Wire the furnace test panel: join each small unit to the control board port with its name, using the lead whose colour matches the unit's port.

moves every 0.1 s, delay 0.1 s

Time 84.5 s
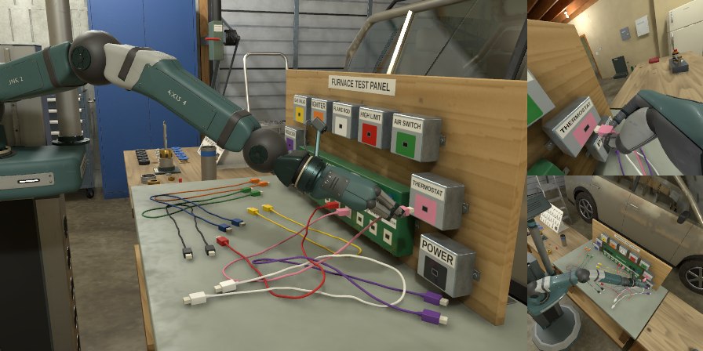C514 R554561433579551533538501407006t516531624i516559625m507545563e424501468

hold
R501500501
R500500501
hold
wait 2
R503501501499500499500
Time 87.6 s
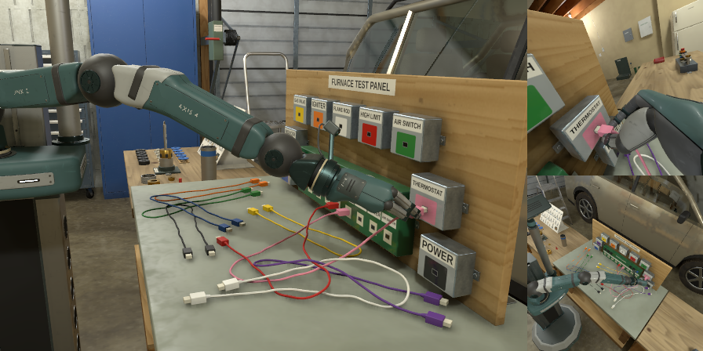C514 R561562435580550534540500408006t515531624i516559625m507545563e427511468

R503498502t502510497i502490497
R503498502500499500500t502512497i502488496
R503500503t503514496i503486495
R503501503t503516495i503484494
R502501504t503517494i503483493
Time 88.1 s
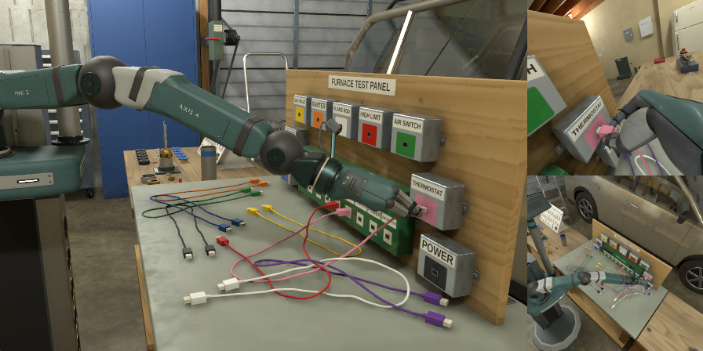C514 R562562435580550534540500408005t515531624i516559626m507545563e427512469

R502500504
R502500505
R502500505
R502501505
R502500505
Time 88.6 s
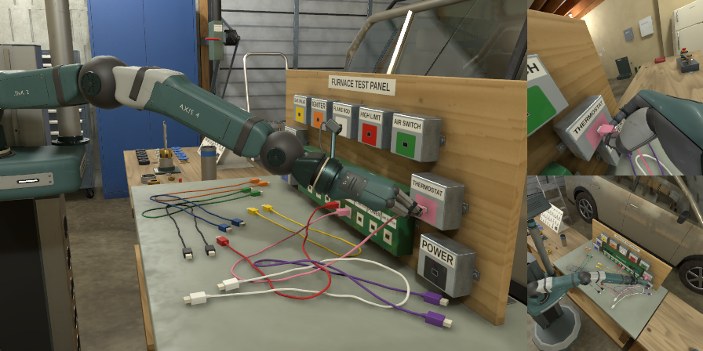C514 R562562436579550535540500408005t516533623i516560625m507545563e427511469

R502500505
hold
hold
R502500506499499500500t504526490i505471487m500500501
R501499508t506539480i509460476
Rt506540479i509459475
